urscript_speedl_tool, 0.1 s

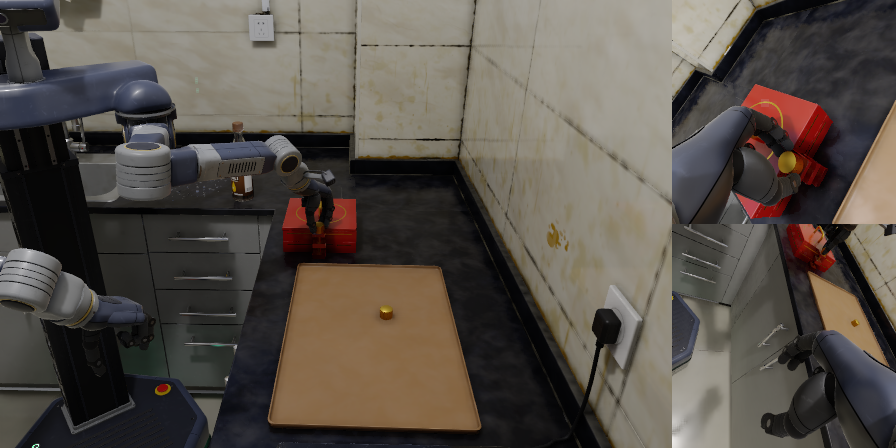R -350 593 707, 0 100 0, 54 0 84, 63, tips 15 8 124, 24 85 125, 7 85 125, -10 40 66, -21 39 60. L -40 597 1189, 0 100 0, -53 0 -84, 27, tips 15 -26 124, 23 -68 125, 7 -68 126, -10 -40 66, -21 -39 60. Base. Camera 684, 0 45 89, 100 0 0

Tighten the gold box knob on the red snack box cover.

speedl(in_tool([0.000, 0.000, 0.000, 0.00, 0.00, 0.00]), a=5) # right
rq_move(88) # right
set_thumb([0.000, 0.000, 0.000]) # right
set_index([0.000, 0.000, 0.000]) # right
set_middle([0.000, 0.000, 0.000]) # right
set_ring([0.000, 0.000, 0.000]) # right
set_little([0.000, 0.000, 0.000]) # right
speedl(in_tool([-0.003, 0.004, -0.005, 0.00, 0.00, 0.00]), a=5) # left
rq_move(182) # left
set_thumb([0.000, 0.000, 0.000]) # left
set_index([0.000, 0.000, 0.000]) # left
set_middle([0.000, 0.000, 0.000]) # left
set_ring([0.000, 0.000, 0.000]) # left
set_little([0.000, 0.000, 0.000]) # left
set_base([0.000, 0.000, 0.00])
